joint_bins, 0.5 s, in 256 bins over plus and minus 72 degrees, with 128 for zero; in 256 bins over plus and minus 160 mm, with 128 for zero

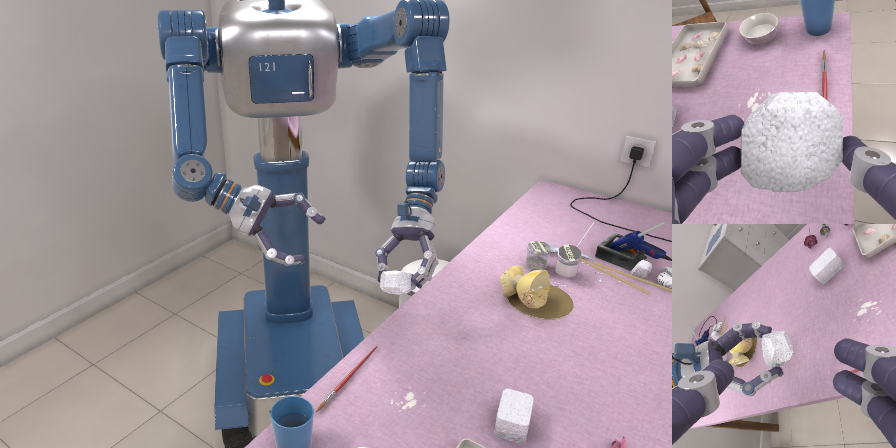R joints 114 -4 68 83 -59 11, 705 6 281, 24 85 -46, 54 -52 -67, 66, tips 0 -42 145, 12 41 146, -12 41 146. L joints 116 11 98 -45 36 84, 680 198 161, 70 -36 -62, -59 -78 -22, 60, tips 0 43 145, 12 -34 147, -12 -34 147. Torso joints 794. Camera 1674 -74 835, -87 12 -48, 14 99 0

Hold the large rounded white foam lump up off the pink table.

128 128 128 128 128 128 133 128 128 128 128 128 128 128 128 128 128 124 107 72 134 141 91 128 128 128 128 128 128 128 128 128 128
